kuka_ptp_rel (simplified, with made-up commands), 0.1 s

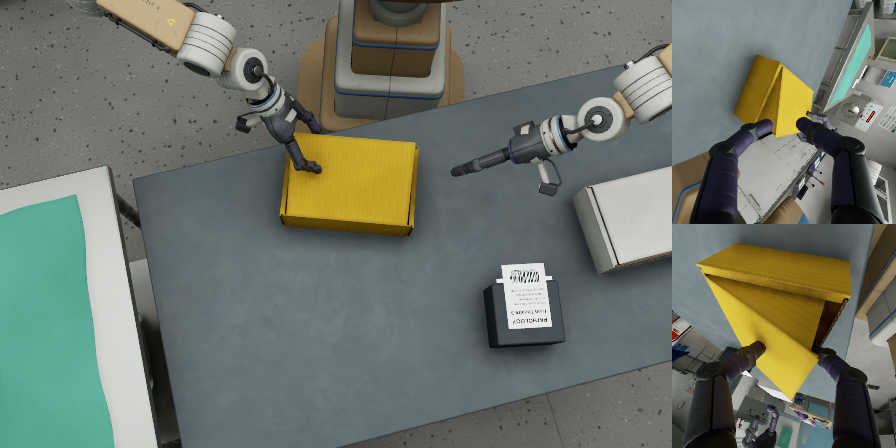R joints 88 49 -98 122 -47 -11 -27, 394 -141 116, 27 51 -81, -95 3 -30, 44, tips 0 -30 146, 0 31 147. L joints 96 51 -106 109 -28 15 -84, 428 114 184, 17 -77 -62, 45 -50 74, 26, tips 0 22 146, 0 -20 146. Torso joints 514. Base. Camera 807 -81 1280, -24 -2 -97, -6 100 0

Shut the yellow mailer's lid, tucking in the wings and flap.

R: PTP_REL {A1 0.03, A2 0.01, A3 0.01, A4 0.09, A5 -0.04, A6 -0.03, A7 0.08}
R: GRIP(31.1)
R: SET_index({index_x 0.0, index_y 1.2, index_z -0.2})
L: GRIP(30.1)
